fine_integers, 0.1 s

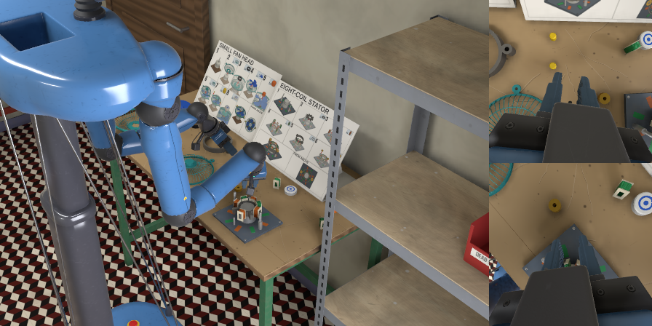R 488 -67 101, 25 42 -87, 86 -51 0, 26. L 549 120 117, 54 -11 -83, -20 -98 0, 26. Base. Camera -591 -1430 1403, 50 65 -57, 79 -61 0
48827,-6692,10062,-24492,-13980,-6367,2621,54939,12041,11695,29426,-2932,8846,2628,0,0,0

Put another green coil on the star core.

52117,-6569,9135,-25825,-12159,-6588,3421,55019,12039,11663,29427,-2932,8833,2628,15,2,0
